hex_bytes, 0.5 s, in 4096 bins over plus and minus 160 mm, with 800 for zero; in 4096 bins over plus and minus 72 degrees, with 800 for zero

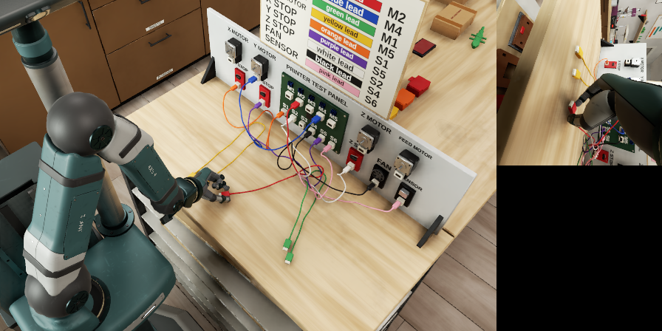R -70 994 691, 68 73 6, -8 0 100, 11, tips 15 29 124, 15 65 125, 7 44 70. Base. Camera 1009, -1 78 62, 100 1 0

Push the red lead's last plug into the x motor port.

8147FF817800800800FFF80C8038028057ED7F9800800800800800800
